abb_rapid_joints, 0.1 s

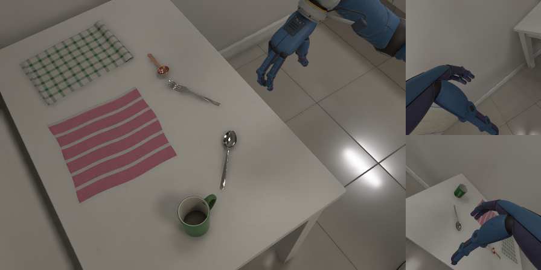R joints 12 69 41 107 75 -100 2, 517 -742 271, -1 0 -100, 100 1 -1, 100, tips 15 -17 141, 24 99 142, 6 99 142, -9 31 70. L joints 108 26 -76 107 66 -98 76, 712 -30 303, 0 0 -100, -100 0 0, 116, tips 15 27 139, 23 -111 142, 6 -111 142, -10 -112 137. Torso joints 228. Camera 991 -325 994, -25 -46 -85, -84 54 -5
T_ROB_R: MoveAbsJ [12.4,68.5,41.1,107.1,74.9,-100.3,2.0], vmax, fine, tool0;
T_ROB_R: g_MoveTo 100.2;
T_ROB_R: Set_thumb [15.1,-16.5,141.0];
T_ROB_R: Set_index [23.9,98.6,142.3];
T_ROB_R: Set_middle [6.0,98.7,142.1];
T_ROB_R: Set_ring [-8.7,31.3,70.5];
T_ROB_L: MoveAbsJ [107.7,26.0,-76.1,106.7,65.8,-97.5,76.0], vmax, fine, tool0;
T_ROB_L: g_MoveTo 116.2;
T_ROB_L: Set_thumb [15.2,26.8,138.8];
T_ROB_L: Set_index [23.0,-110.8,142.2];
T_ROB_L: Set_middle [6.0,-110.9,142.1];
T_ROB_L: Set_ring [-10.5,-111.6,137.4];
Set_torso [227.6];

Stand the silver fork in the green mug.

T_ROB_R: MoveAbsJ [12.8,69.1,39.5,102.7,75.6,-98.2,-3.2], vmax, fine, tool0;
T_ROB_R: g_MoveTo 82.5;
T_ROB_R: Set_thumb [15.1,-5.9,142.3];
T_ROB_R: Set_index [23.9,87.5,142.3];
T_ROB_R: Set_middle [6.0,87.8,142.1];
T_ROB_R: Set_ring [-8.8,31.2,70.6];
